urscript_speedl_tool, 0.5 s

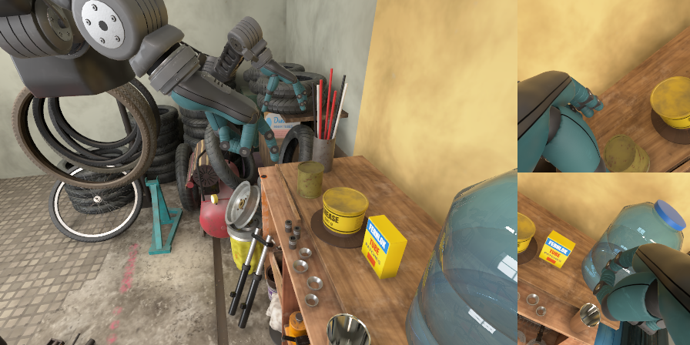R -43 186 355, 0 100 0, 100 0 6, 0, tips 33 78 95, 29 110 121, 6 40 64, -10 37 59. L 67 230 790, 0 100 0, -100 0 -6, 96, tips 15 12 123, 21 -106 124, 4 -106 125, -13 -107 122. Base. Camera 622, -2 50 87, 100 4 0

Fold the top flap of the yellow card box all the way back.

speedl(in_tool([0.000, 0.000, 0.000, 0.00, 0.00, 0.00]), a=5) # right
rq_move(255) # right
set_thumb([0.000, 0.000, 0.000]) # right
set_index([0.000, 0.000, 0.000]) # right
set_middle([0.000, 0.000, 0.000]) # right
set_ring([0.000, 0.000, 0.000]) # right
speedl(in_tool([0.000, 0.000, 0.000, 0.00, 0.00, 0.00]), a=5) # left
rq_move(0) # left
set_thumb([0.000, 0.000, 0.000]) # left
set_index([0.000, 0.000, 0.000]) # left
set_middle([0.000, 0.000, 0.000]) # left
set_ring([0.000, 0.000, 0.000]) # left
set_base([0.113, 0.010, -0.530])
